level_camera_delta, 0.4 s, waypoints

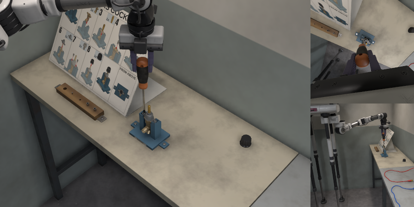R -39 764 940, 0 100 1, 100 0 -7, 31. Base. Camera 1025, 0 69 72, 100 1 0

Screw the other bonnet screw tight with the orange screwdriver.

R500504500500612500469 B500500500
